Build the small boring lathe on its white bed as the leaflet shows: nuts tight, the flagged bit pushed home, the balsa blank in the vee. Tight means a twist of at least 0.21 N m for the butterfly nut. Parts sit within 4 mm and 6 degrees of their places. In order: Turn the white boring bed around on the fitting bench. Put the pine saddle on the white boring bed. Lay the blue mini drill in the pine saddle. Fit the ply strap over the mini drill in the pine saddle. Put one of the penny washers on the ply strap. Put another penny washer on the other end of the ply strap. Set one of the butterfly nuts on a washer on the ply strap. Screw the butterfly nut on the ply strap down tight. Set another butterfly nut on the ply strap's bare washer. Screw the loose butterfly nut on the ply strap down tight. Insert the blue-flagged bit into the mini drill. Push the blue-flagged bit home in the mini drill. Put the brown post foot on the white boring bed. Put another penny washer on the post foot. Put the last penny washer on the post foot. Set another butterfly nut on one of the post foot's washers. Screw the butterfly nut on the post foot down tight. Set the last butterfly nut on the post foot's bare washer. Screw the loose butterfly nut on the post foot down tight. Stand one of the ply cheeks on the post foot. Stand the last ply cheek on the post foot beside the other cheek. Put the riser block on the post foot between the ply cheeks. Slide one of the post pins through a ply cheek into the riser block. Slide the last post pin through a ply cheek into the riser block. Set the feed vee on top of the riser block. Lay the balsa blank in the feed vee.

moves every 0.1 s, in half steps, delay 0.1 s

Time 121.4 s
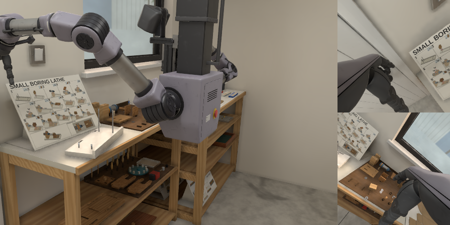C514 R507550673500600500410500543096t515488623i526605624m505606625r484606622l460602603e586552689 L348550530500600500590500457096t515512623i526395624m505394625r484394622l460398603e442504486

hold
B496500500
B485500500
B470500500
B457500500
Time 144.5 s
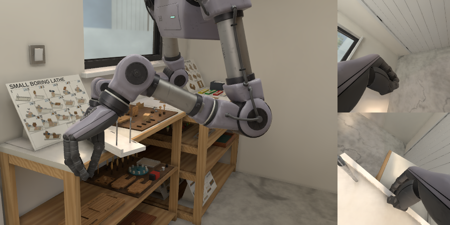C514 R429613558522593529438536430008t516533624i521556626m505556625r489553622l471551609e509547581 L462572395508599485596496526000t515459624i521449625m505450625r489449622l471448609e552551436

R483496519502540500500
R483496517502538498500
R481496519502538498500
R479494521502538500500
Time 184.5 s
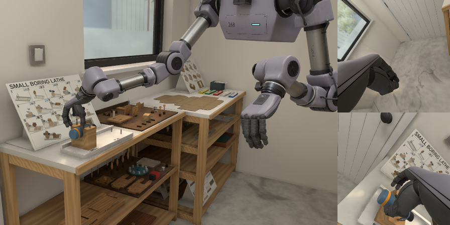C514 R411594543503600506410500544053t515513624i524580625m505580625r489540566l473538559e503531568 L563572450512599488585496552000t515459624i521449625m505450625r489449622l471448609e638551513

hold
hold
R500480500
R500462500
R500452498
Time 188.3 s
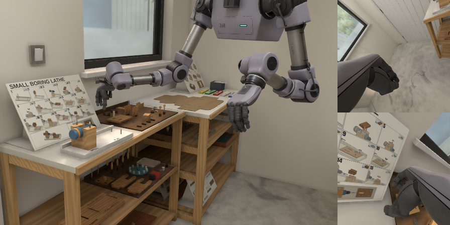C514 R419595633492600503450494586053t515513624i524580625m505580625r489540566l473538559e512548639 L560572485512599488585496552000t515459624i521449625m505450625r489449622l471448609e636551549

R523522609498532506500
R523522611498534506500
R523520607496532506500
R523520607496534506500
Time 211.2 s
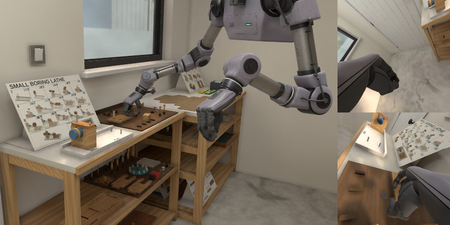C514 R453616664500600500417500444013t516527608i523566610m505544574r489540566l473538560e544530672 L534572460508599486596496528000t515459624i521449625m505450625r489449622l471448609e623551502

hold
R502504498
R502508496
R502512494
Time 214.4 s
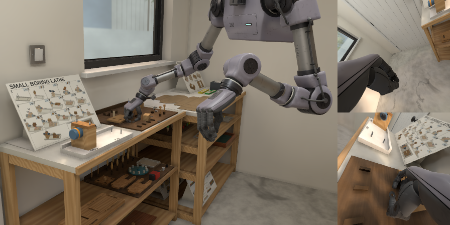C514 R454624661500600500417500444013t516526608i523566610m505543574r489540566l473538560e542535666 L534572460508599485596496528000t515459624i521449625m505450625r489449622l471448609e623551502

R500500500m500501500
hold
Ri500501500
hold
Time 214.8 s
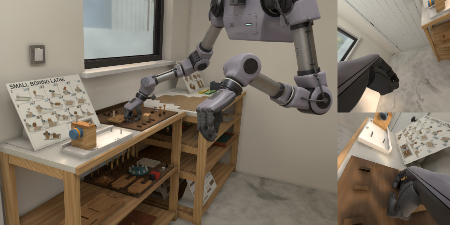C514 R454624661500600500417500444014t516526608i523566609m505544574r489540566l473538560e542535666 L534572460508599485596496528000t515459624i521449625m505450625r489449622l471448609e623551502

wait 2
Rt500501500
Rt500504500i500496500
R502502500t500505500i500495500
hold
Ri500495500
R500502500i500495500
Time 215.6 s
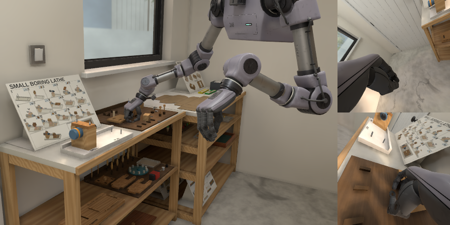C514 R454624661500600500417500444007t516531608i522562609m505544574r489540566l473538560e542535666 L533572460508599485596496528000t515459624i521449625m505450625r489449622l471448609e623551502

Rt500502500i500495500
Rt500498500i500499500
Rt500502499i500498499m500500499r500500499l500500499
Rt500503498i500497498m500500497r500500497l500500497
hold
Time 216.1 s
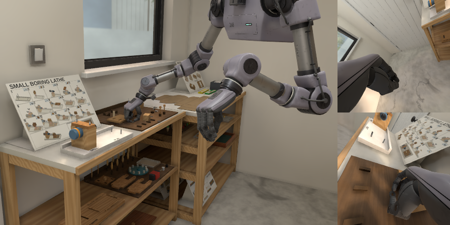C514 R454624661500600500417500444006t516531608i522559609m505544574r489540566l473538559e542535666 L533572460508599485596496528000t515459624i521449625m505450625r489449622l471448609e623551502

Rt501505498i500496498m500500497r500500497
Rt501505499m500500497r500500497l500500498
Rm500500497l500500498
Rm500500497r500500497l500500498
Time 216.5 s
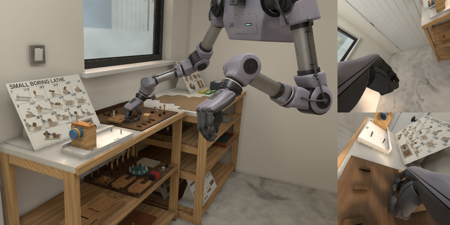C514 R454624661500600500417500444006t516531608i522559609m505544571r489540562l473538556e542535665 L533572460508599485596496528000t515459624i521449625m505450625r489449622l471448609e623551502

Rm500500497r500500497l500501498
R502500502
R502494500m500500497r500501498l500501498
R500486500
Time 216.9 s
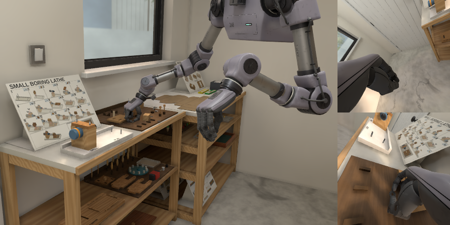C514 R454624661500600500417500444005t516531608i522559610m505544567r489540559l473538554e542535666 L533572460508599485596496528000t515459624i521449625m505450625r489449622l471448609e623551502

R498478500
R491474483
R479476453500498500500
R467478426500496500500
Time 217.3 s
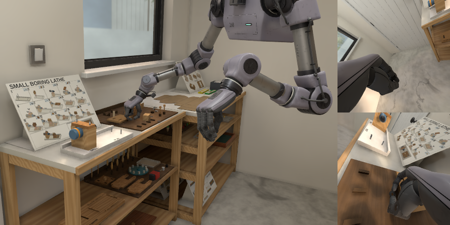C514 R454620660500600500417500444005t516531609i522559609m505544565r488541558l473539552e544534668 L534573460508599486596496528000t515459624i521449625m505450625r489449622l471448609e623551502

R460474412500494500500
R460470406500494500500
R460470406500494500500
R458470407500494500500
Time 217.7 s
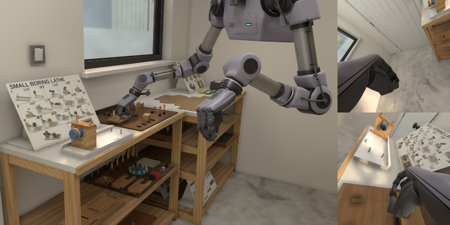C514 R446615643500600500420500441005t516531609i522559609m505544565r488541558l473539552e541539659 L534572460508599485596496528000t515459624i521449625m505450625r489449622l471448609e623551502

R458470407500494500500
R458470407500494500500
R460472406500494500500
R460472408500494500500
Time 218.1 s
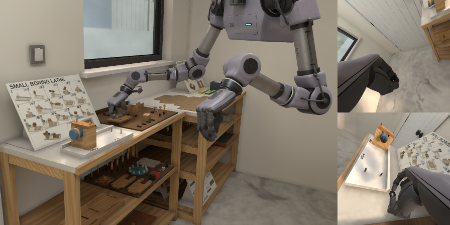C514 R438609623500600500422500437005t516531609i522559609m505544565r488541558l473539552e534545645 L534572460508599485596496528000t515459624i521449625m505450625r489449622l471448609e623551502

R460470406500494498500
R458470409500494500500
R458470407500494500500
R460472406500494500500
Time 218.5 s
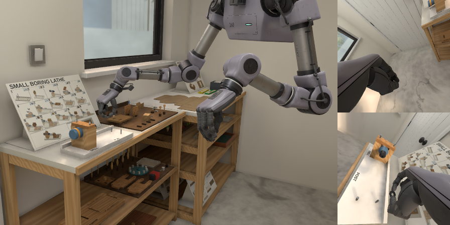C514 R429602604500600500425500434005t516531609i522559609m505544565r488541558l473539552e525546628 L534572460508599485596496528000t515459624i521449625m505450625r489449622l471448609e623551502

R458470405500494500500
R460470408500494500500
R458470407500494500500
R460470408500494500500
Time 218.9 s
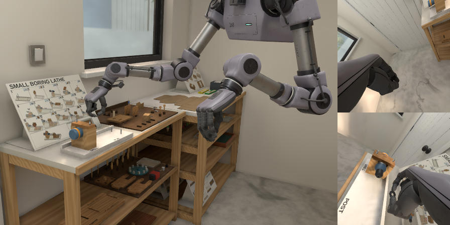C514 R420596584501600500428500431005t516531609i522559609m505544565r488541558l473539552e515542611 L534572460508599485596496528000t515459624i521449625m505450625r489449622l471448609e623551502

R458470407500494500500
R463474416500494500500
R467476424
R476490445500498500500
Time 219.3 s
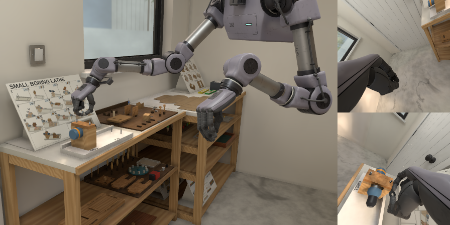C514 R412591565501600500431501427005t516531609i522559609m505544565r488541558l473539552e505532597 L534572460508599485596496528000t515459624i521449625m505450625r489449622l471448609e623551502

R486510467500498502500
R495516486
hold
R500500500500500500500
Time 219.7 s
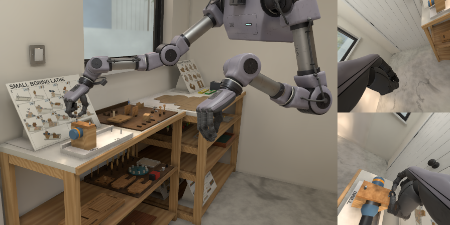C514 R408591557501600500432501426005t516531609i522559609m505544565r488541558l473539552e499525591 L534572460508599485596496528000t515459624i521449625m505450625r489449622l471448609e623551502

hold
hold
hold
R498504500502500500500
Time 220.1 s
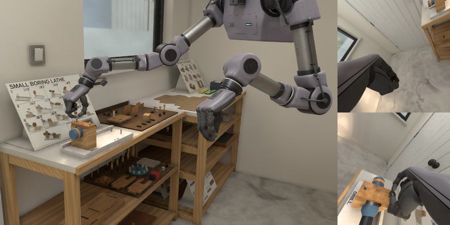C514 R408591557501600500432501426005t516531609i522559609m505544565r488541558l473539552e499524591 L534572460508599485596496528000t515459624i521449625m505450625r489449622l471448609e623551502

R496506500
R496508500502500500500
R498510500
R500510500
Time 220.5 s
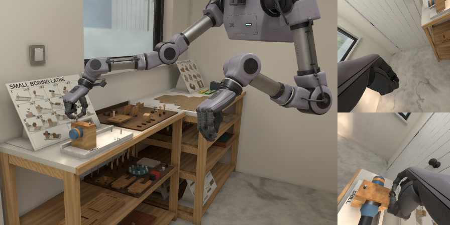C514 R408592557501600501432502426005t516531609i522559609m505544565r488541558l473539552e498523590 L534572460508599485596496528000t515459624i521449625m505450625r489449622l471448609e623551502

R500508500
R500510500
R500510500
R500512500
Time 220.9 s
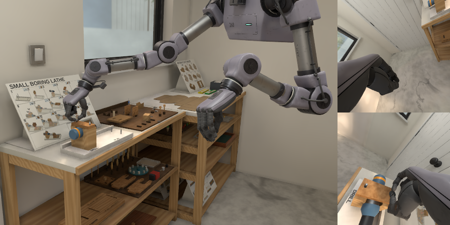C514 R408594557501600501432502426005t516531609i522559609m505544565r488541558l473539552e497522590 L534572460508599485596496528000t515459624i521449625m505450625r489449622l471448609e623551502

R500510500
R500506500
hold
R500502500
hold
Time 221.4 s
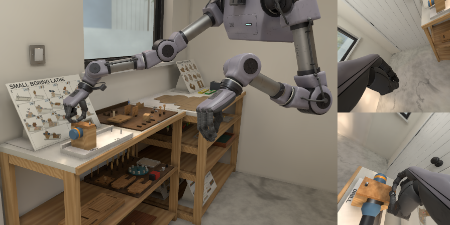C514 R408596557501600501432502426005t516531609i522559609m505544565r488541558l473539552e496520590 L534572460508599485596496528000t515459624i521449625m505450625r489449622l471448609e623551502

hold
Rt500504498i500496499r500501500l500501500
Rt500502499i500498499
Rt500499500i500501500r500499500l500499500
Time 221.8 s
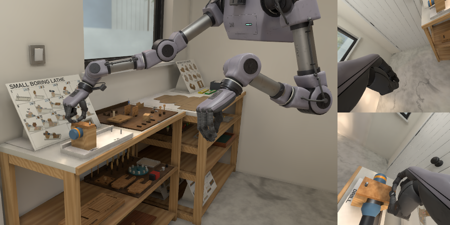C514 R407596557501600501432502426005t516531608i522559609m505544565r488541558l473539552e496520589 L534572460508599485596496528000t515459624i521449625m505450625r489449622l471448609e623551502

Rr500499500l500499500
Rt500499500
Rt500498500i500502500
Rt500497500i500503500
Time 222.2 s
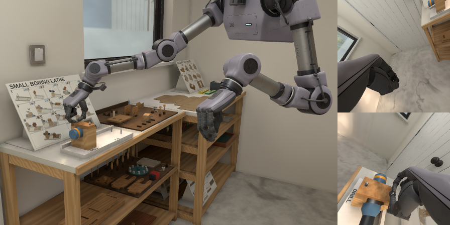C514 R408596557501600501432502426006t516531608i522559609m505544565r488541558l473539552e496520589 L534572460508599485596496528000t515459624i521449625m505450625r489449622l471448609e623551502

Rt500496500i500505500
Rt500496501i500504501
Ri500503501
R500500500i500502501
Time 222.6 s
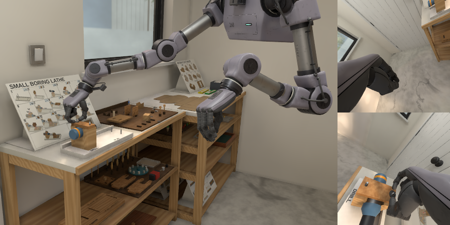C514 R408596557501600501432502426011t516527608i522563609m505544565r488541558l473539552e496520589 L534572460508599485596496528000t515459624i521449625m505450625r489449622l471448609e623551502

R500490500
R500474500
R500462500t500502500m500499503r500500503l500500502
R500458500m500500506r500499505l500499505
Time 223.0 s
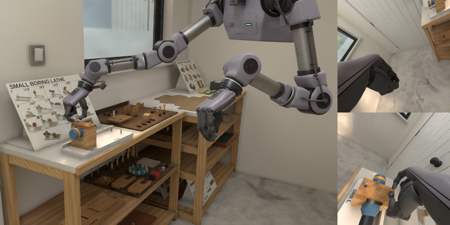C514 R407593557501600501432502426014t516526609i522565610m505544565r488541558l473539552e497522590 L534572460508599485596496528000t515459624i521449625m505450625r489449622l471448609e623551502

R500468500t500503500m500500506r500499506
Ri500499500m500500505r500500505l500499504
Rm500500504r500500503l500500503
Rr500500502
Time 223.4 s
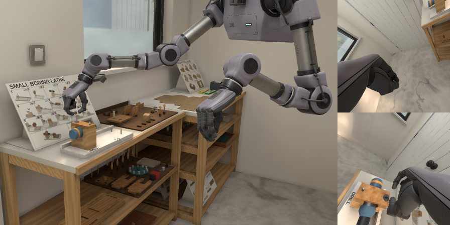C514 R407587557501600501432502426011t516529609i522564610m505544571r489540564l473537557e499524590 L534572460508599485596496528000t515459624i521449625m505450625r489449622l471448609e623551502

R500500500t500499500i500501500
R511504513500508500500t500498500i500502500
R524508533500518500500
R542516555500528500500
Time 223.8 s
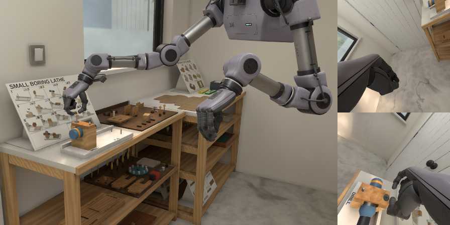C514 R408587557501600501432502427011t516529609i522564610m505544574r489540566l473538559e501526591 L533572460508599485596496528000t515459624i521449625m505450625r489449622l471448609e623551502

R555520575500536500500
R564524584500542500500
R568524588500544500500
R566522588500546500500
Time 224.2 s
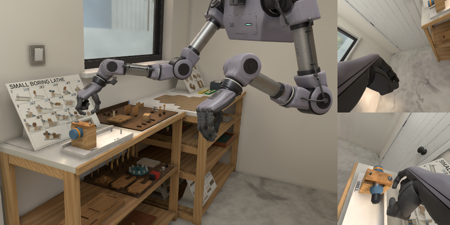C514 R417590569501600501418501443013t516527609i523566610m505544574r489540566l473538559e517541599 L534572460508599486596496528000t515459624i521449625m505450625r489449622l471448609e623551501

R566522588502544500500
R566524588502544500500
R566524586500544500500
R566524588500546500500
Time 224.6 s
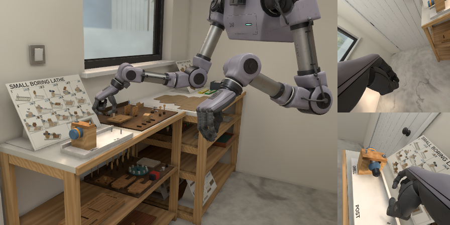C514 R433596590501600501403501476013t516527609i523566610m505544574r489540566l473538559e535551609 L534572460508599486596496528000t515459624i521449625m505450625r489449622l471448609e623551501

R566524588500546500500
R564524586500544500500
R564522586502544500500
R564522586502544500500
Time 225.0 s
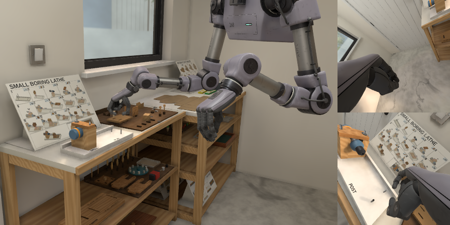C514 R447600608501600500400501509013t516527609i523566610m505544574r489540566l473538559e551554621 L534572460508599486596496528000t515459624i521449625m505450625r489449622l471448609e623551501

R566522586500544500500
R566522586500544500500
R566522588502546500500
R564522584502544500500
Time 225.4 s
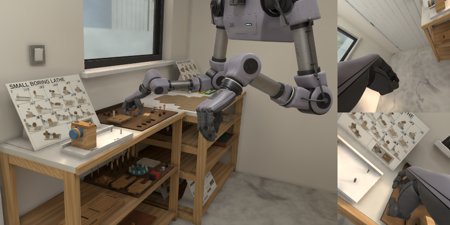C514 R460605627500600500409500541013t516527609i523566610m505544574r489540566l473538559e563553633 L534572460508599486596496528000t515459624i521449625m505450625r489449622l471448609e623551501

R564524586500544500500
R566524586500544500500
R566522588500546500500
R566522586500546500500
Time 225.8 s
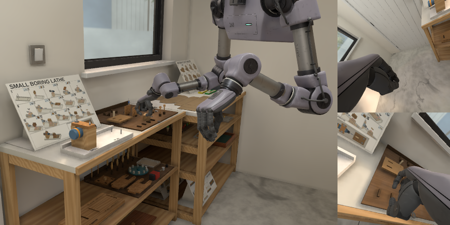C514 R474610644500600500426500567013t516527609i523566610m505544574r489540566l473538559e572548645 L534572460508599486596496528000t515459624i521449625m505450625r489449622l471448609e623551501

R566522588500544500500
R561520580502540500500
R555518573502538500500
R544514555500530500500
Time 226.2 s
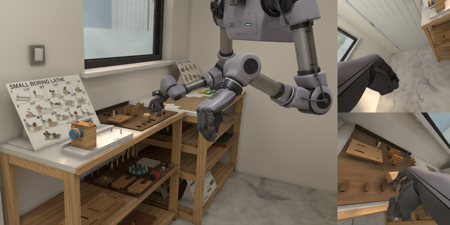C514 R487614662499600499451500587013t516527609i523566610m505544574r489540566l473538559e578542656 L534573460508599486596496528000t515459624i521449625m505450625r489449622l471448609e623551501

R531510542500522500500
R518506525
R507504510500506498500
hold
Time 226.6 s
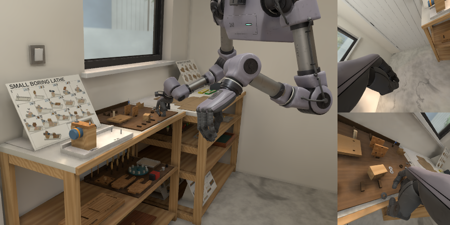C514 R494616672499600500466500594013t516527609i523566610m505544574r489540566l473538559e579538662 L534572460508599486596496528000t515459624i521449625m505450625r489449622l471448609e623551502

hold
hold
R498502500
R496506498
R494510496
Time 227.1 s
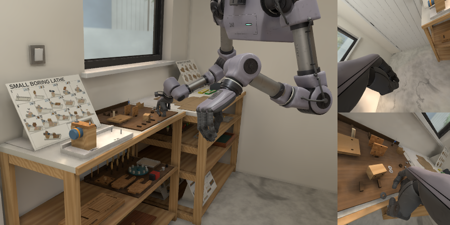C514 R494617672500600499467500594013t516527609i523566610m505544574r489540566l473538559e579538661 L534572460508599485596496528000t515459624i521449625m505450625r489449622l471448609e623551502

R494510496
R494510498
R494510498500498500500
R494510498
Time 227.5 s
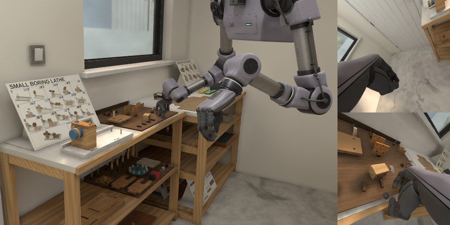C514 R493619671500600499467500594013t516527609i523566610m505544574r489540566l473538559e577540659 L534572460508599485596496528000t515459624i521449625m505450625r489449622l471448609e623551502

R494510498
R494510498
R496510496
R498510498
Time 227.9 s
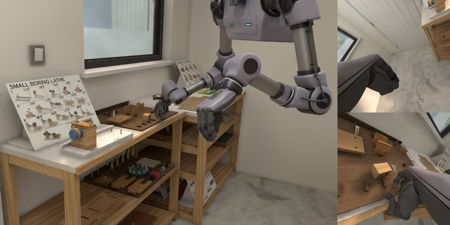C514 R492621671500600499466501594013t516527609i523566610m505544574r489540566l473538559e576541658 L534572460508599485596496528000t515459624i521449625m505450625r489449622l471448609e623551502

R498510500
R498512500
R498512498
R500508498
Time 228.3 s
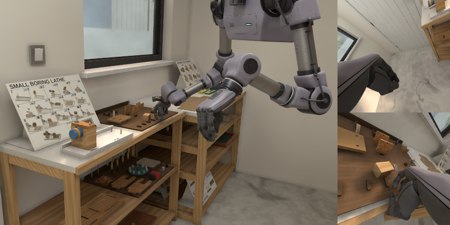C514 R491623671500600499466501594013t516527609i523566610m505544574r489540566l473538559e575543656 L534572460508599485596496528000t515459624i521449625m505450625r489449622l471448609e623551502

hold
hold
Ri500501500
R500504500
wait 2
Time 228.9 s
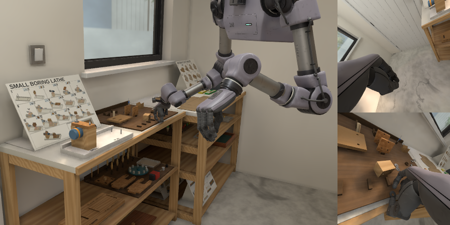C514 R491624671500600499466500594013t516527609i523566609m505544574r489540566l473538559e575543655 L534572460508599485596496528000t515459624i521449625m505450625r489449622l471448609e623551502

Rt500501500i500500501
Rt500505500i500497501
Ri500496501
Ri500496501
R502504500t500502499i500495500
